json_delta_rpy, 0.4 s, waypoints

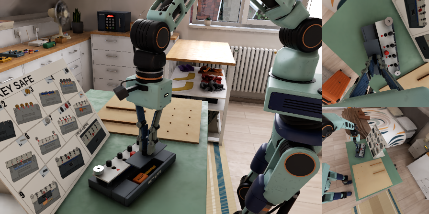R 365 446 107, 1 -1 -100, 99 -16 1, 11. Base. Camera 120 995 476, 33 -86 -40, -92 -38 5

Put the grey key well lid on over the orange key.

{"arm": {"position": {"x": 0.3, "y": 1.0, "z": -7.0}, "rotation": {"roll": 0.3, "pitch": -0.1, "yaw": 0.2}, "grip": 0.00}}
